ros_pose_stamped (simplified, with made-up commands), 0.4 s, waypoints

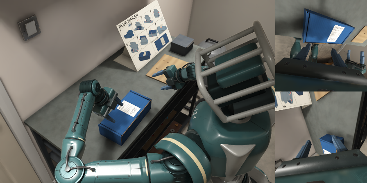R 454 -134 150, 74 21 -64, -62 -17 -77, 70. L 429 159 170, -10 -45 -89, 34 -86 39, 70. Base. Camera -133 565 979, 52 -49 -70, -68 -73 1
right_pose: {position: {x: 0.4536, y: -0.1337, z: 0.1495}, orientation: {x: -0.722, y: 0.546, z: -0.254, w: 0.340}}
right_gripper: {position: 0.0702}
left_pose: {position: {x: 0.4290, y: 0.1585, z: 0.1696}, orientation: {x: 0.959, y: 0.155, z: -0.089, w: 0.218}}
left_gripper: {position: 0.0695}
base: {forward: 0.0000, left: 0.0000, turn_left: 0.000}

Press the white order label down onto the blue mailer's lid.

finished: true
